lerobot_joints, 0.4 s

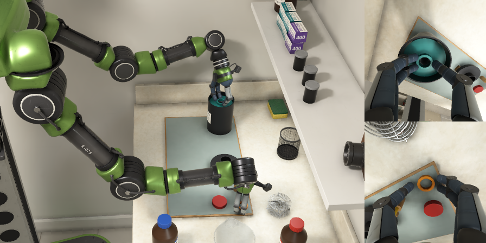R joints 13 25 71 37 -79 113, 649 -289 26, 0 0 -100, -62 -79 0, 46, tips 0 -32 146, 12 31 147, -12 31 147. L joints -3 44 59 38 -91 110, 726 116 150, 0 0 -100, 21 -98 0, 26, tips 0 22 145, 12 -22 146, -12 -21 146. Torso joints 685. Base. Camera 104 -1242 1304, 25 72 -65, 95 -32 1
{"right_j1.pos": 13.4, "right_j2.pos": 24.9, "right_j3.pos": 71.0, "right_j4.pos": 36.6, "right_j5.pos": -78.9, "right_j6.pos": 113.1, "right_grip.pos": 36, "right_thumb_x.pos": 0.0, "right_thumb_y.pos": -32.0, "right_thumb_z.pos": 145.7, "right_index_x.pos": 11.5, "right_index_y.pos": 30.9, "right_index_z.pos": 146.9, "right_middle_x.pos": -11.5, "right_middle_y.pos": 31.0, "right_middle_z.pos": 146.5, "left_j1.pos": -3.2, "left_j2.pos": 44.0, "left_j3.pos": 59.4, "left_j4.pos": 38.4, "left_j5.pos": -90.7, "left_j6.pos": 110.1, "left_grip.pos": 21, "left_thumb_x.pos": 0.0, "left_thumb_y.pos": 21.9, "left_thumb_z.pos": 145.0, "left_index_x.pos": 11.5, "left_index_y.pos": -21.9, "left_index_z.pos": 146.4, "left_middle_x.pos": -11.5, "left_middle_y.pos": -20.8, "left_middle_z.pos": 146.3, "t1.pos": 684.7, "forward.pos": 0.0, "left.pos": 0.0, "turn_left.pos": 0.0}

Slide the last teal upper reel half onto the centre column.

{"right_j1.pos": 13.4, "right_j2.pos": 25.1, "right_j3.pos": 70.4, "right_j4.pos": 36.6, "right_j5.pos": -78.6, "right_j6.pos": 112.8, "right_grip.pos": 37, "right_thumb_x.pos": 0.0, "right_thumb_y.pos": -32.3, "right_thumb_z.pos": 145.8, "right_index_x.pos": 11.5, "right_index_y.pos": 30.9, "right_index_z.pos": 146.8, "right_middle_x.pos": -11.5, "right_middle_y.pos": 31.2, "right_middle_z.pos": 146.6, "left_j1.pos": -3.3, "left_j2.pos": 44.0, "left_j3.pos": 58.7, "left_j4.pos": 38.4, "left_j5.pos": -90.1, "left_j6.pos": 109.6, "left_grip.pos": 9, "left_thumb_x.pos": 0.0, "left_thumb_y.pos": 20.3, "left_thumb_z.pos": 144.5, "left_index_x.pos": 11.5, "left_index_y.pos": -20.0, "left_index_z.pos": 145.9, "left_middle_x.pos": -11.5, "left_middle_y.pos": -18.8, "left_middle_z.pos": 145.8, "t1.pos": 684.4, "forward.pos": 0.0, "left.pos": 0.0, "turn_left.pos": 0.0}
